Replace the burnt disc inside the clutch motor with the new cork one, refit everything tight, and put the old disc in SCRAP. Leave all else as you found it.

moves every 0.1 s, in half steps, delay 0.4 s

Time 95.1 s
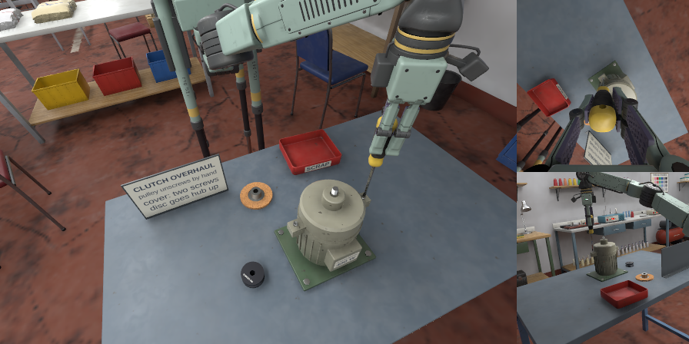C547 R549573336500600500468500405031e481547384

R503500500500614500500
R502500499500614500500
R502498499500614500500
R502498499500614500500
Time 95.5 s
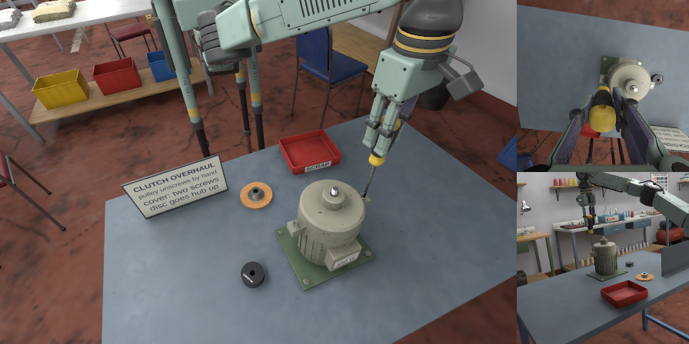C547 R549573336500600500408500461031e480545384

R502500499500600500500
R502502499500580500500
R499508498500546500500
R500514500
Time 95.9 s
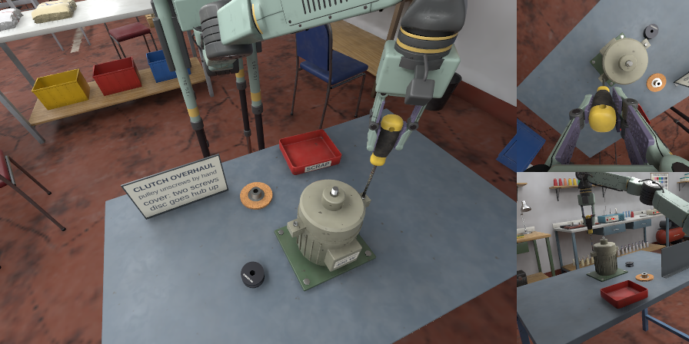C547 R550573336500600500409500541031e481544385

hold
hold
R502508499500500500500
hold
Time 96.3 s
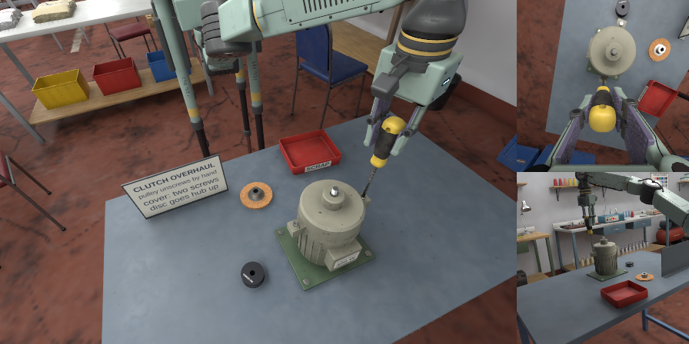C547 R550575335500600500438500579031e482543386

hold
R500508500500466500500
R500508500500430500500
R499508498501404502500
R499508498503392500500
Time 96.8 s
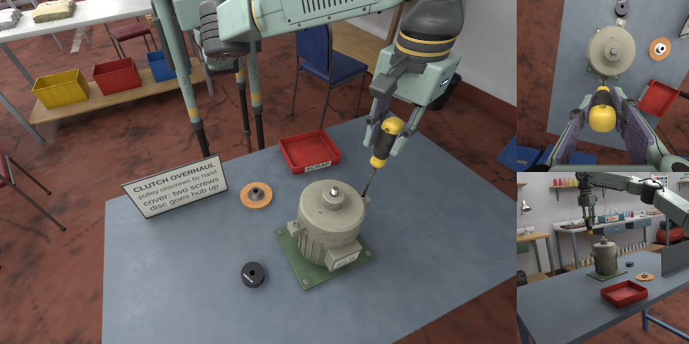C547 R550575336500600499439500579031e481543386

R499508498500384500500
R497508500500384500500
R499508498500382500500
R499508498500380500500
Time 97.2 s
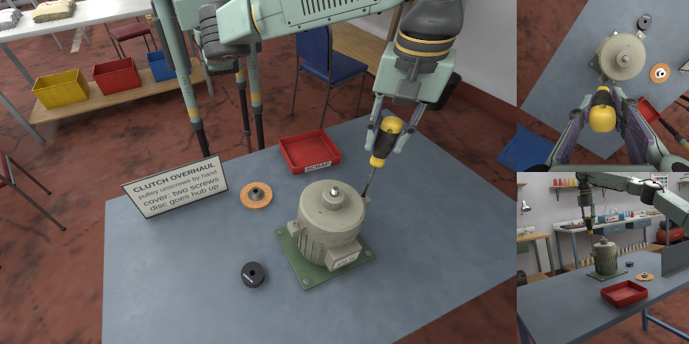C547 R550575336500600500408500539031e481544385

R497508497500382500500
R497508497500382500500
R499508496500382500500
R499508496500382500500
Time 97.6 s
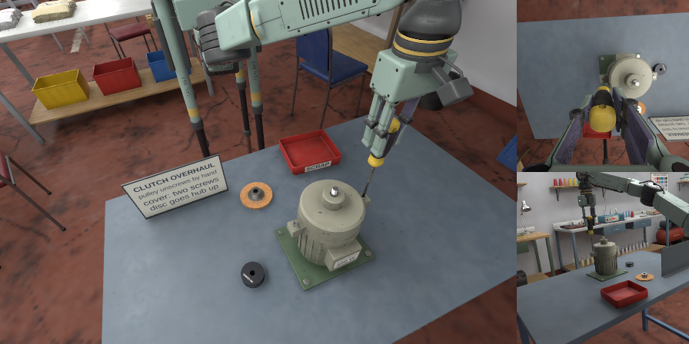C547 R549575336500600500409500458031e480546384

R499508496500382500500
R499508496500382500500
R499508496500382500500
R501508494500382500500
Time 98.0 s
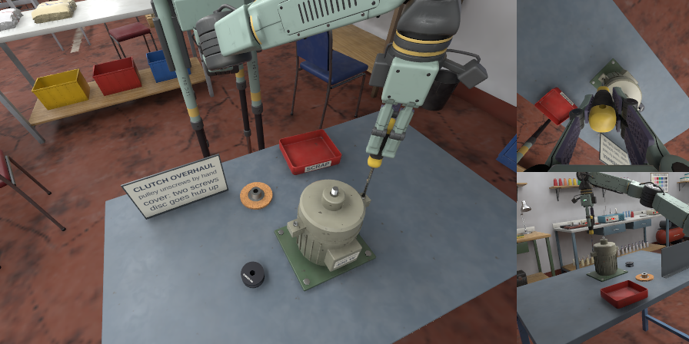C547 R549574336500600500470500405031e480547383

R502508496500382500500
R502508496500382500500
R502508496500384500500
R502508496502382499500
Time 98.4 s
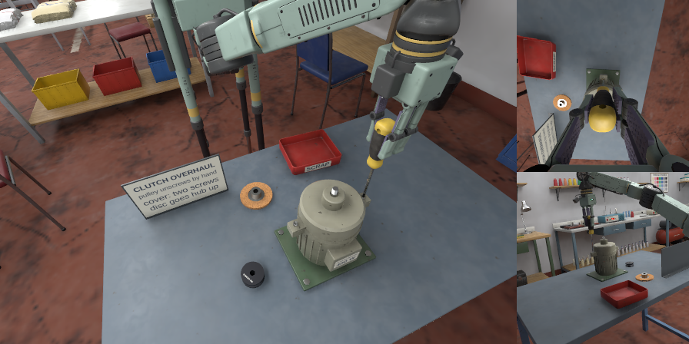C547 R549574336499600500550500413031e480549383

R502508496502380499500
R503508497500384500500
R504508499500394500500
R504506499501412502500
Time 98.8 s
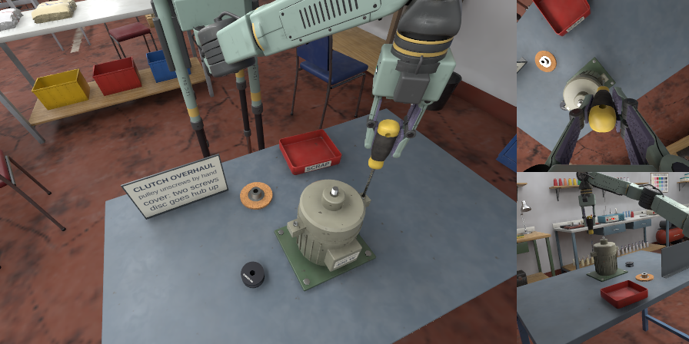C547 R549574335499600499598500479031e481550382

R503500497
R502492499500494500500
R500490500499532498500
R498494501499562498500
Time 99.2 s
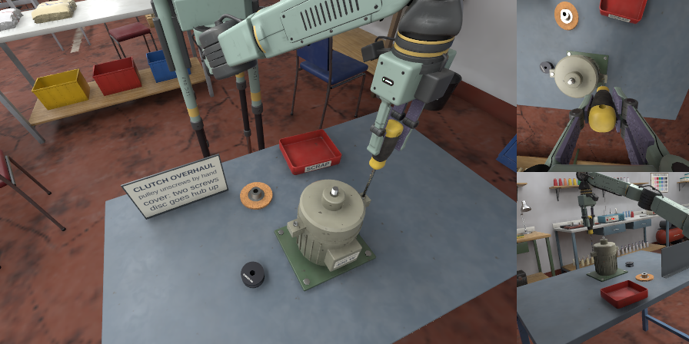C547 R549574335500600499585501553031e482551382

R497500500502588499500
R497500500502604499500
R497500500500614500500
R498500501500618500500
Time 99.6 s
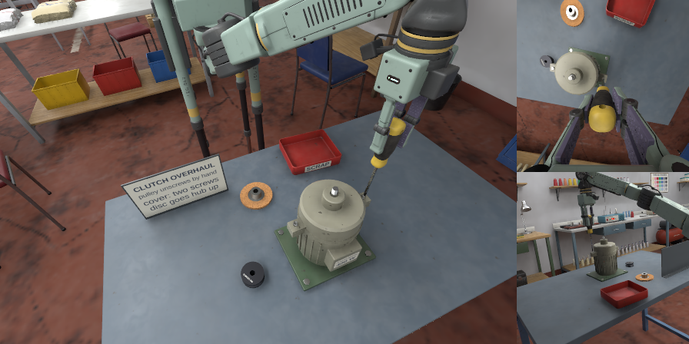C547 R549573335500600499587501550031e483550382

R500500503500614500500
R500498503500614500500
R500498503500618500500
R500498503500616500500
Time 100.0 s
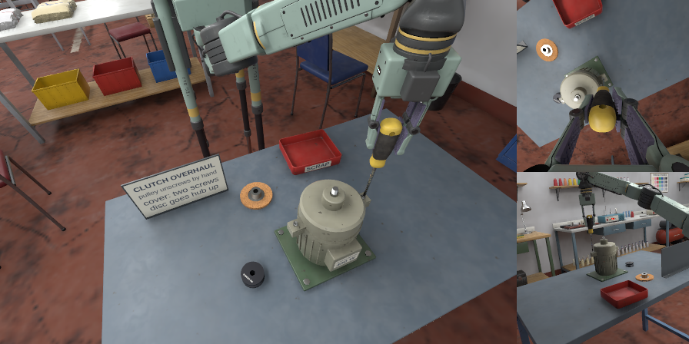C547 R549573335500600500597500477031e482550383

R500500503500616500500
R501500502500618500500
R501500502499616498500
R501500502499618498500
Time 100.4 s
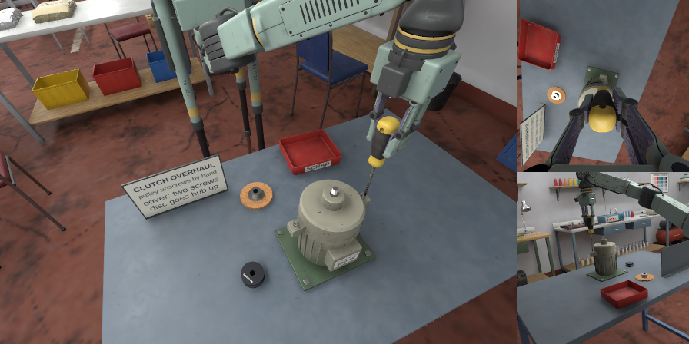C547 R549573335500600500549500413031e481548383

R501500502500616500500
R501498502500616500500
R503498500500614500500
R502500499500618500500
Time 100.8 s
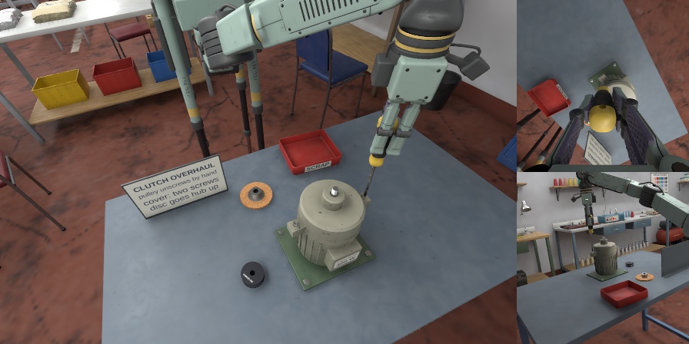C547 R549573336500600500468500405031e481547384

R502500499500618500500
R503500500500616500500
R502498499500616500500
R502500499500612500500
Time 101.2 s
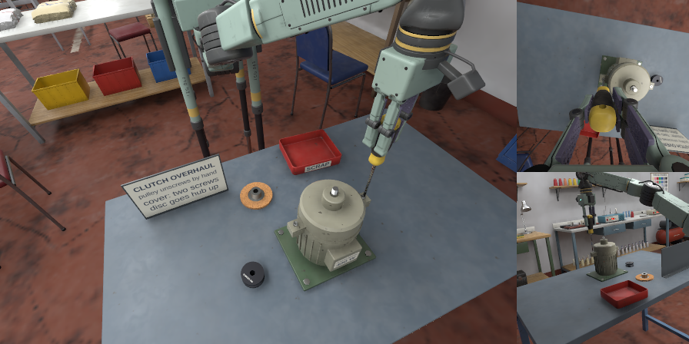C547 R549573336500600500408500460031e481545384

R502500499500600500500
R502500499500582500500
R500506500500546500500
R499514498500518500500
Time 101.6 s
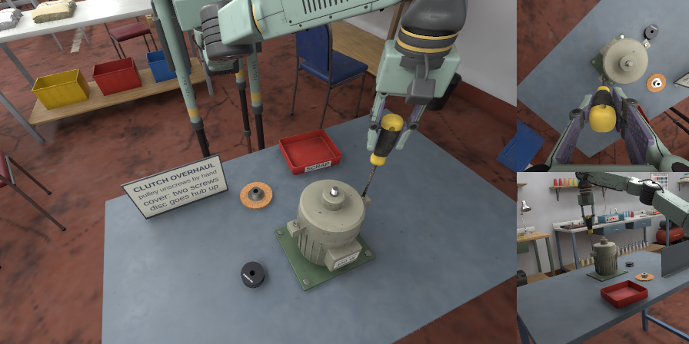C547 R550573336500600500409500540031e482544385

R499512498
R500508500
hold
R500508500500500500500
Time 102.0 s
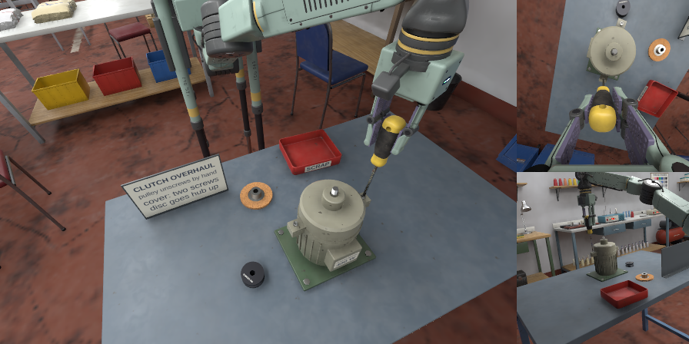C547 R550574335500600500438500578031e482543386

hold
hold
R502508499501466502500
R500508500501430502500
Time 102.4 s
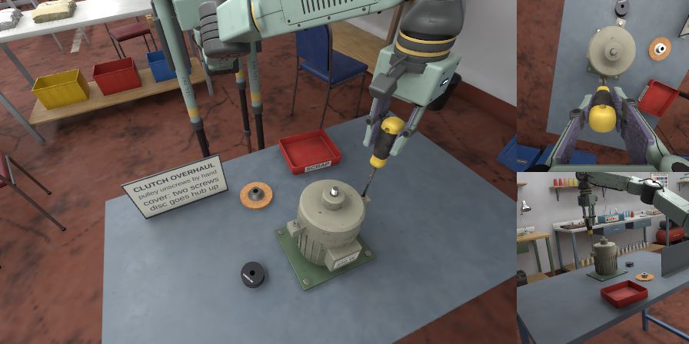C547 R550574335500600500438500579031e481543386

R500508500500404500500
R497508500500392500500
R499508498500386500500
R499508498500384500500
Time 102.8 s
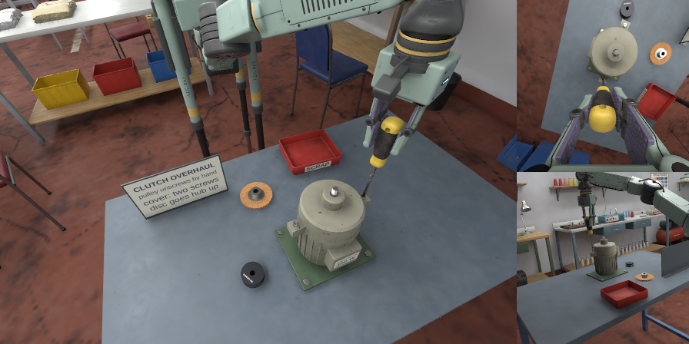C547 R550574336500600500427500568031e481543386

R499508498500380500500
R497508497500382500500
R497508497500380500500
R497508497500380500500
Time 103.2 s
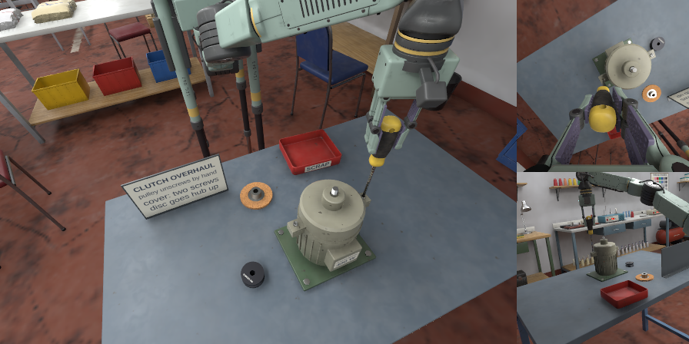C547 R549574336500600500400500499031e480545385

R499508496500382500500
R499508496500382500500
R499508496500380500500
R499508496500380500500
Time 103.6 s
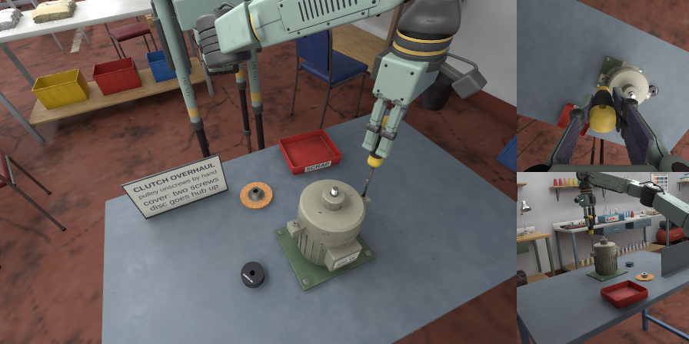C547 R549574336500600500434500425031e480547384

R501508494500382500500
R502508496500380500500
R502508496500384500500
R502508496500382500500
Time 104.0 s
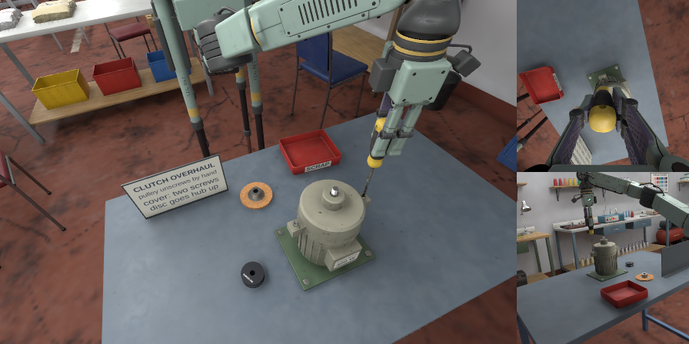C547 R549574336499600500511500401031e480548383

R502508496502382499500
R502508496502380499500
R505508496500382500500
R506508498500382500500
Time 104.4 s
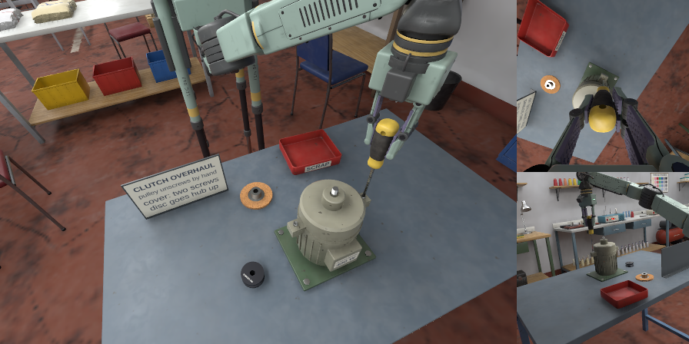C547 R549574335499600499580500440031e481549382

R504508499500392500500
R503506497502412499500
R502500499502454499500
R502492499500494500500
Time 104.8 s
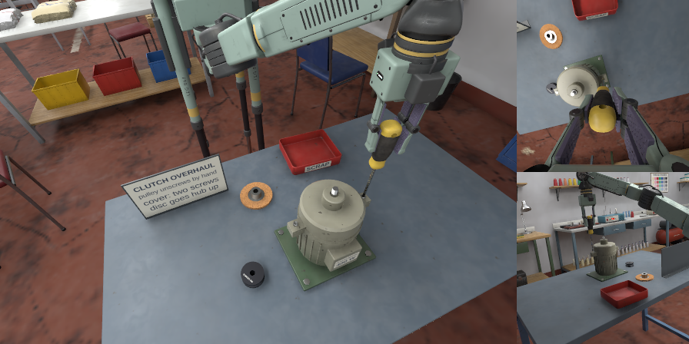C547 R549574335500600499598501519031e482550382

R500490500500532500500
R498494501500562500500
R497500500500588500500
R497500500500606500500
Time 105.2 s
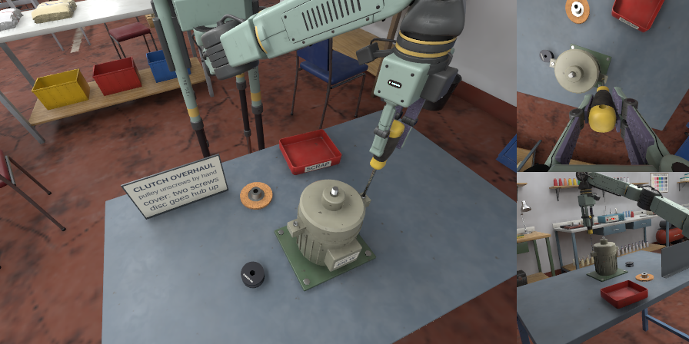C547 R549574335500600500578500563031e483551382

R497500500499614498500
R498500501499616498500
R498500501500616500500
R500498503500614500500
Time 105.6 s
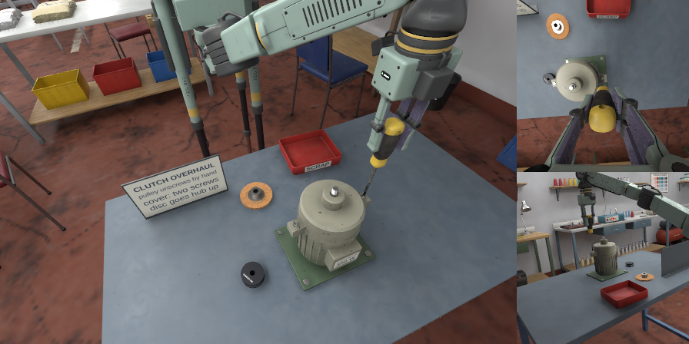C547 R549573335499600500598501518031e483550383

R500498503500618500500
R500498503499616498500
R500500503500614500500
R500500503500614500500
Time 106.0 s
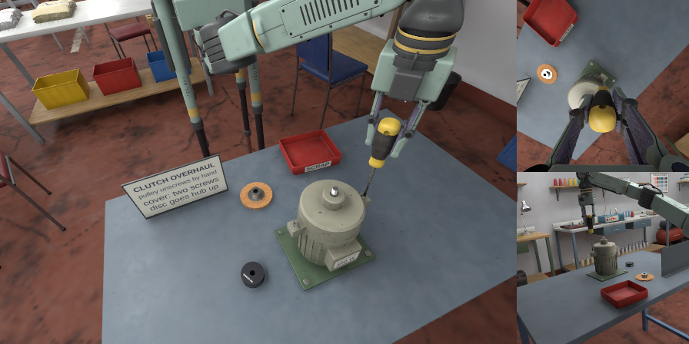C547 R549573335499600500580500440031e482549383

R501500502500616500500
R501500502499618498500
R503500503499618498500
R501498502500618500500
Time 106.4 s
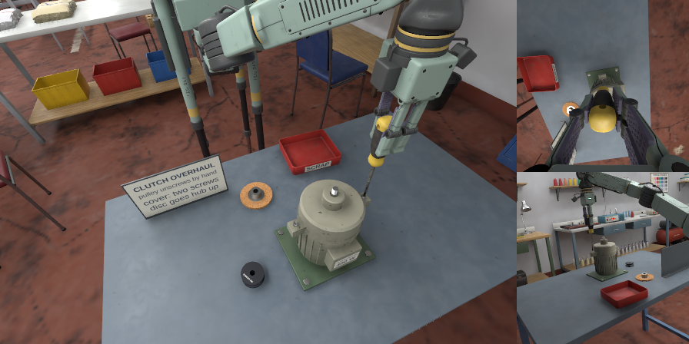C547 R549573335499600500510500400031e481548383

R503498500500618500500
R503500500500616500500
R503500500499618498500
R502500499499616498500
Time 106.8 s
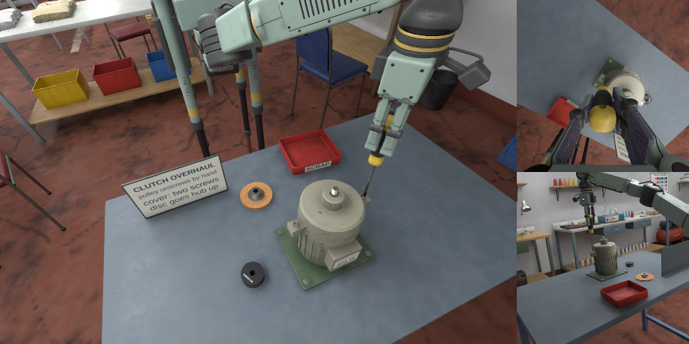C547 R549573336500600499432499426031e480546384

R502498499500614500500
R502500499500612500500
R502500499500600500500
R500500497500580500500
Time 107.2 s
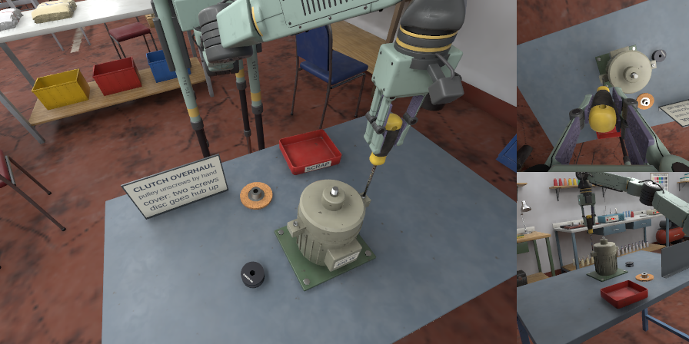C547 R550573336500600500400500502031e481545385

R500506500500546500500
R500514500500518500500
R500512500
hold
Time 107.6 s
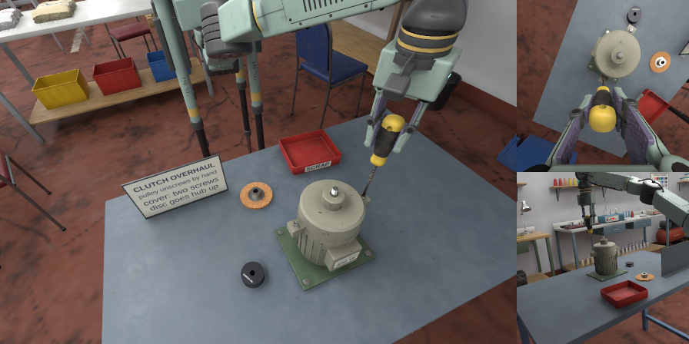C547 R550573335500600500428500569031e482543386

hold
R500508500500466500500
R500508500500432500500
R499508498501404502500
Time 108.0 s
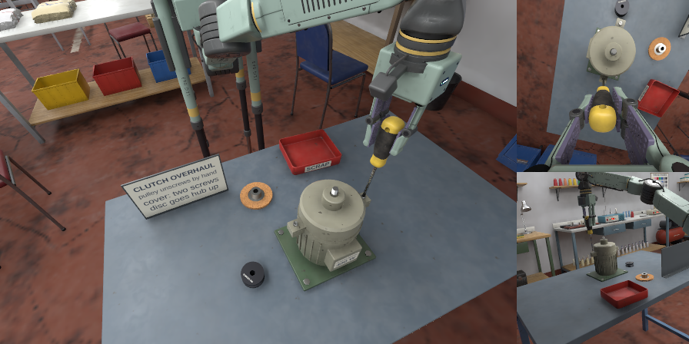C547 R550574336500600500438500579031e481543386

R499508498501390502500
R497508500500382500500
R497508500500382500500
R499508498500384500500
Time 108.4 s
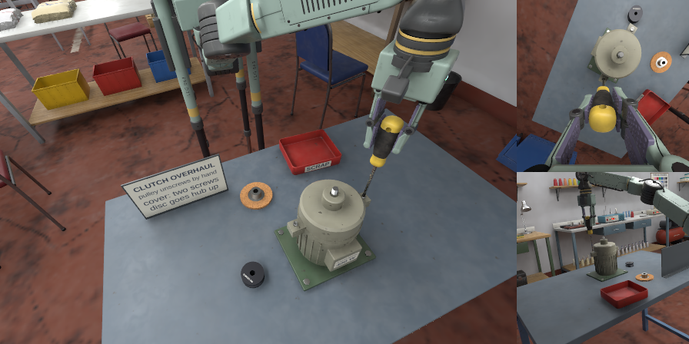C547 R550574336500600499418500557031e481543385

R497508497501382502500
R497508497500378500500
R497508497500382500500
R499508496500384500500
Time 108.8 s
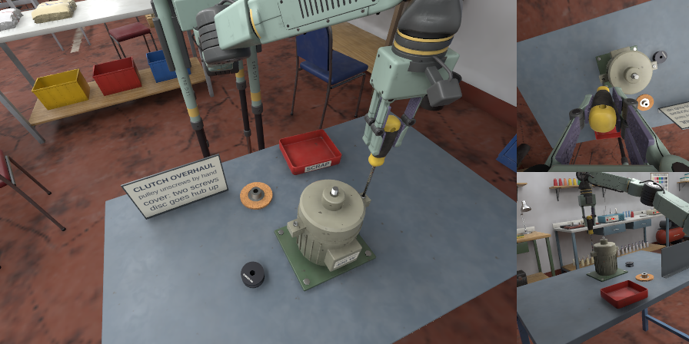C547 R549574336500600500402500479031e480545384

R499508496500382500500
R499508496500382500500
R499508496500380500500
R501508494500380500500
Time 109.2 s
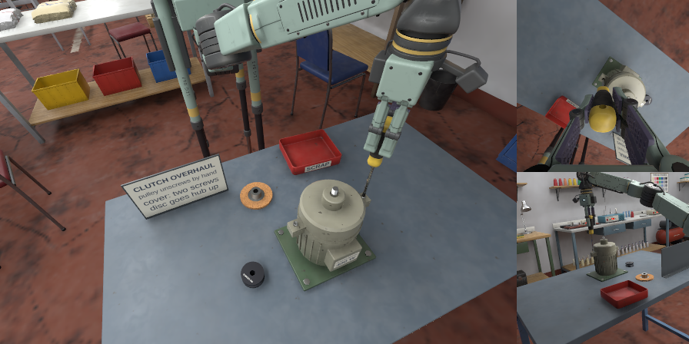C547 R549574336500600500450500413031e480547383

R501508494500382500500
R502508496500382500500
R502508496500384500500
R503508495500380500500
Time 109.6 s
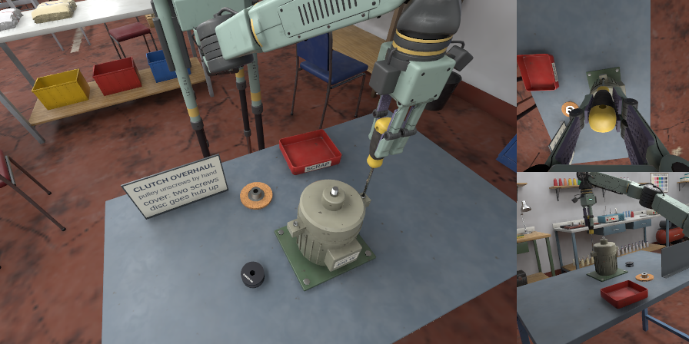C547 R549574336499600500531500405031e480548383

R503508495502380499500
R503508497500380500500
R504508499500384500500
R503508497500396500500
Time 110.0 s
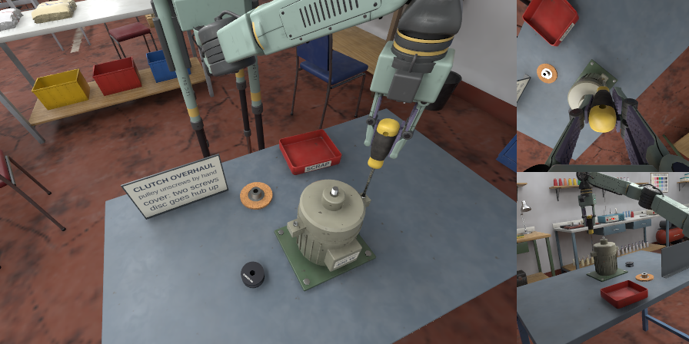C547 R549574335499600499591500459031e481550382

R503506497502414499500
R503500497
R502492499500492500500
R500490500500532500500
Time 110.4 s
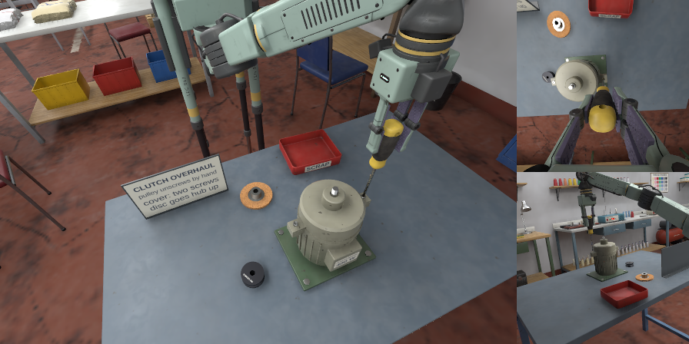C547 R549574335499600499592501539031e482551382

R498494501499562498500
R497500500500590500500
R497500500500604500500
R498498501500616500500
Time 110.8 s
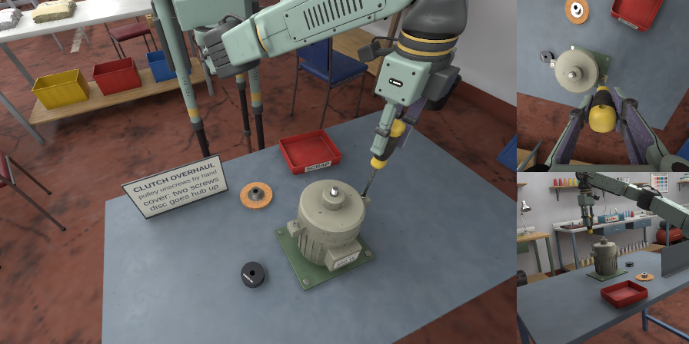C547 R549573335499600500580500560031e483551382

R498498501500618500500
R498500501500618500500
R498500501499616498500
R500500503499618498500
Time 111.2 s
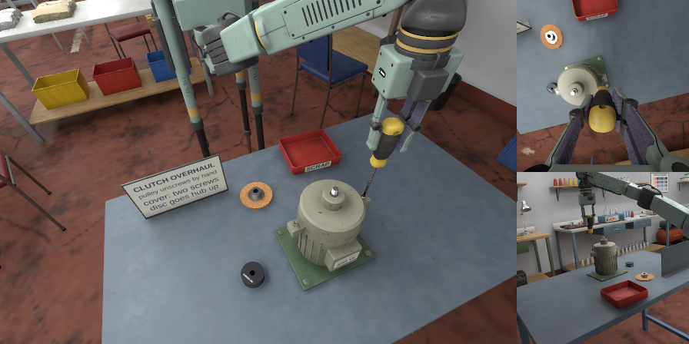C547 R549573335500600500600500499031e483550383

R498498504500616500500
R500500503500616500500
R501500502500614500500
R501500502500614500500
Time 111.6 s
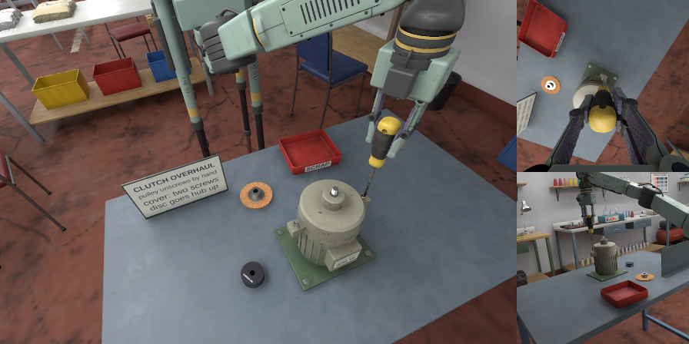C547 R549573335500600499565500424031e482549383

R503500503499618498500e499500498
R503500503499618498500
R501500502500616500500
R502498499500616500500
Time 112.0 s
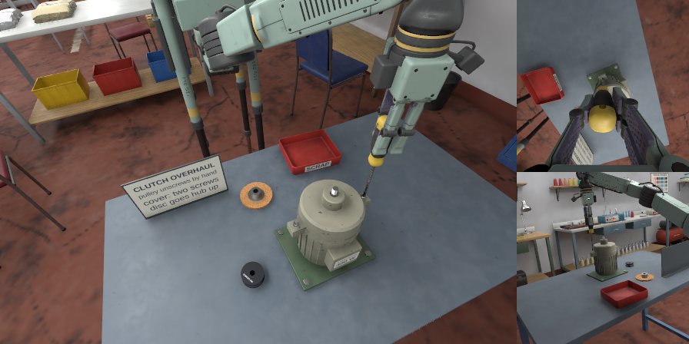C547 R549573335499600500489500401031e481547383

R503498500500614500500
R503498500500614500500
R503500500500618500500
R502500499499616498500
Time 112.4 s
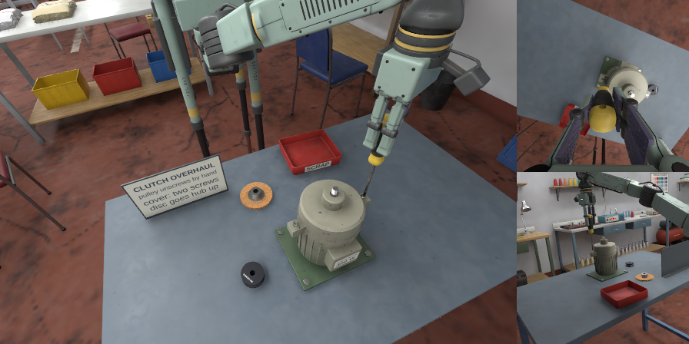C547 R549573336499600500418500443031e481547384

R500500497499614498500
R500500497500602500500
R502500499500580500500
R503508500500548500500
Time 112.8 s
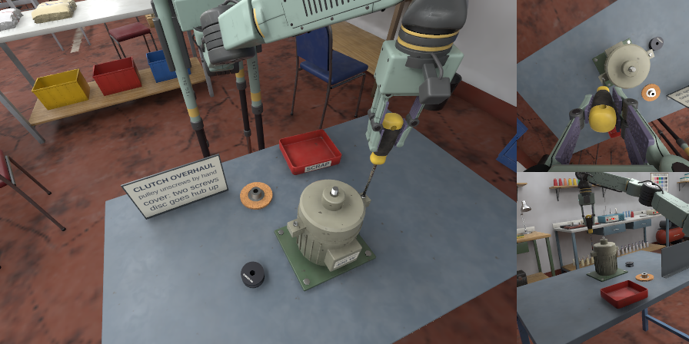C547 R550573336499600500402499521031e482545385

R500514500
hold
R500508500
R500508500500500500500
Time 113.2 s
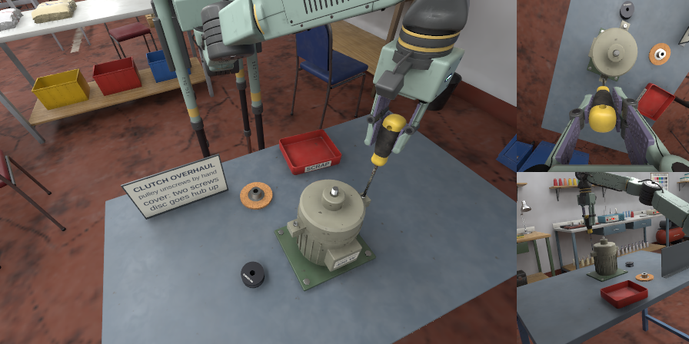C547 R550573335500600500436500577031e482544385

hold
hold
R500508497501472502500
R500508500501442502500
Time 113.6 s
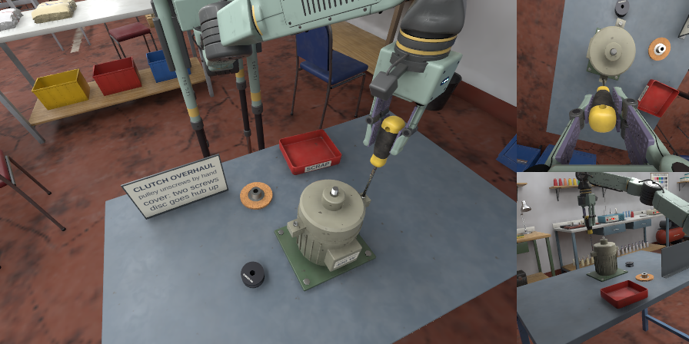C547 R550574336500600499438500579031e481544385

R500508500500414500500
R497508500500394500500
R499508498501384502500
R499508498501382502500
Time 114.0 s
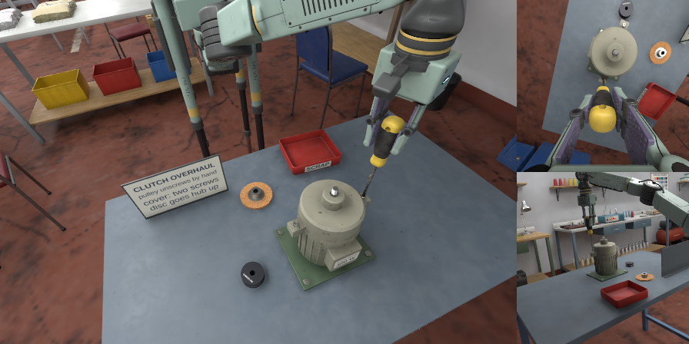C547 R550574336500600500429500571031e481544385

R499508498500380500500
R496508498500380500500
R497508497500382500500
R497508497500382500500
